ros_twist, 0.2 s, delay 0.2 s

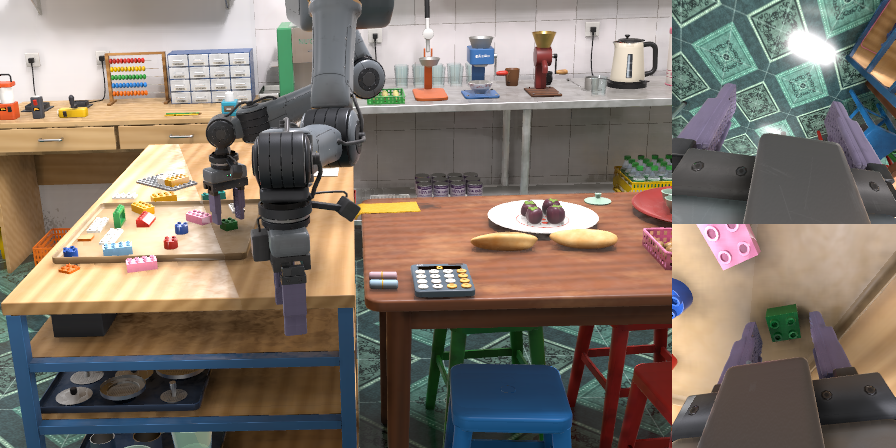R 239 -207 885, 0 0 -100, -90 -44 0, 52. L 203 737 1044, 0 0 -100, 0 -100 0, 94. Base. Camera 321 1832 1527, -16 -94 -31, -98 18 -3

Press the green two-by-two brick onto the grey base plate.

right_twist: {linear: {x: -0.001, y: 0.001, z: -0.003}, angular: {x: 0.00, y: 0.00, z: 0.00}}
right_gripper: {position: 0.040}
left_twist: {linear: {x: 0.000, y: 0.000, z: 0.000}, angular: {x: 0.00, y: 0.00, z: 0.00}}
left_gripper: {position: 0.094}
cmd_vel: {linear: {x: 0.000, y: 0.000}, angular: {z: 0.00}}
